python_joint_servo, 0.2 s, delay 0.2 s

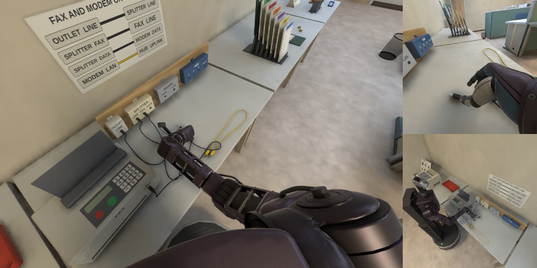R joints 20 -2 -32 77 -45 -77 136, 570 -87 52, 72 8 -69, 11 -99 0, 15, tips 12 20 105, 13 58 105, 5 37 63, -8 34 56, -18 33 50. Torso joints 685. Base. Head -19 55. Camera 119 -24 655, 54 -18 -82, -32 -95 0
arm.servo_j([0.349, -0.029, -0.556, 1.339, -0.785, -1.352, 2.367])
arm.gripper.move(0.015)
arm.move_thumb(0.012, 0.020, 0.105)
arm.move_index(0.013, 0.058, 0.105)
arm.move_middle(0.005, 0.037, 0.063)
arm.move_ring(-0.008, 0.034, 0.056)
arm.move_little(-0.018, 0.033, 0.050)
torso.move(0.685)
base.move(0.000, 0.000, 0.000)
head.move(-0.327, 0.964)

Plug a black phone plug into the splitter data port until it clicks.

arm.servo_j([0.473, -0.028, -0.645, 1.087, -0.723, -1.284, 2.519])
arm.move_index(0.012, 0.058, 0.105)
arm.move_middle(0.005, 0.037, 0.062)
